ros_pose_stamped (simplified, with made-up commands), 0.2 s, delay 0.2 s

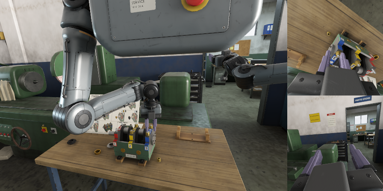R 535 -207 1333, 97 16 19, 14 -98 10, 80. L 259 127 1002, 10 6 -99, -33 94 3, 27. Base. Camera -401 -48 1370, 92 28 -28, 28 -96 -5
right_pose: {position: {x: 0.5345, y: -0.2069, z: 1.3327}, orientation: {x: -0.630, y: -0.084, z: -0.772, w: 0.025}}
right_gripper: {position: 0.0799}
left_pose: {position: {x: 0.2587, y: 0.1265, z: 1.0017}, orientation: {x: -0.165, y: 0.984, z: 0.023, w: 0.055}}
left_gripper: {position: 0.0275}
base: {forward: 0.0000, left: 0.0000, turn_left: 0.000}

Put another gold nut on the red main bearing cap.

right_pose: {position: {x: 0.5348, y: -0.2067, z: 1.3329}, orientation: {x: -0.630, y: -0.084, z: -0.772, w: 0.025}}
left_pose: {position: {x: 0.2321, y: 0.0953, z: 0.9741}, orientation: {x: -0.191, y: 0.969, z: 0.047, w: 0.150}}
base: {forward: 0.0000, left: -0.0001, turn_left: 0.000}
